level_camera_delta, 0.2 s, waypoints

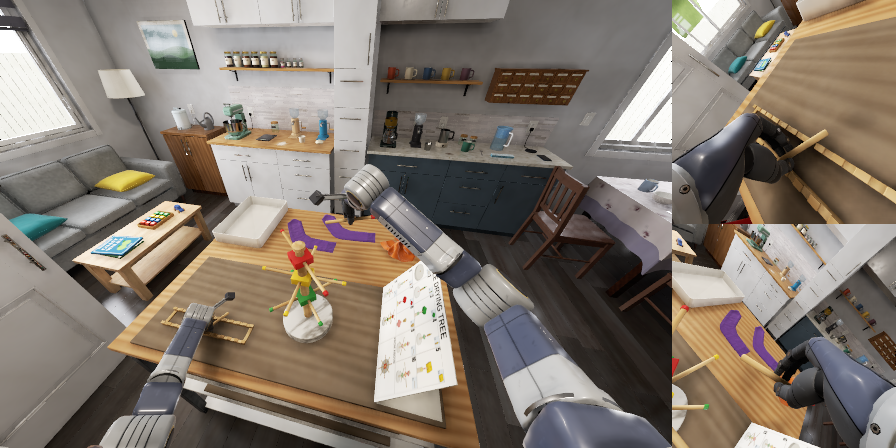R 42 394 542, 4 98 19, -11 -18 98, 6, tips 15 37 124, 24 57 125, 6 57 125, -10 43 56, -22 42 51. L -468 804 428, 0 100 0, 77 0 -64, 5, tips 15 -37 124, 24 -57 125, 6 -58 125, -10 -40 61, -21 -40 55. Base. Head 0 37. Camera 1711, 0 61 79, 100 0 0

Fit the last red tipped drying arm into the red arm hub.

R500500500500500500494t501510497i499496498m500496498r500499500l501499501 L500500500500500500495t501488496i499505498m499506498r500500498l500500498 B500500500
